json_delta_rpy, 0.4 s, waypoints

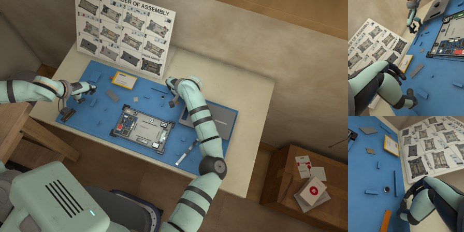R 664 -48 26, 0 0 -100, 60 80 0, 4, tips 15 27 91, 15 50 92, 6 38 53. L 484 235 94, 0 -1 -100, -91 42 0, 14, tips 14 -21 91, 14 -58 91, 5 -37 62. Base. Camera 197 -206 996, 35 10 -93, 36 -93 3

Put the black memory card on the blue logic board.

{"right": {"position": {"x": -2.6, "y": 2.5, "z": 0.6}, "rotation": {"roll": -0.1, "pitch": 0.0, "yaw": 17.0}, "grip": 0.00, "thumb": {"thumb_x": 1.1, "thumb_y": 10.8, "thumb_z": -5.6}, "index": {"index_x": 1.8, "index_y": -9.9, "index_z": -5.8}, "middle": {"middle_x": 0.0, "middle_y": 0.1, "middle_z": 0.0}}, "left": {"position": {"x": 0.1, "y": 0.1, "z": -0.1}, "thumb": {"thumb_x": 0.0, "thumb_y": 0.3, "thumb_z": 0.0}, "index": {"index_x": 0.0, "index_y": 0.1, "index_z": 0.0}, "middle": {"middle_x": 0.0, "middle_y": 0.0, "middle_z": -0.4}}, "base": {"forward": 0.2, "left": 0.0, "turn_left": 0.0}}
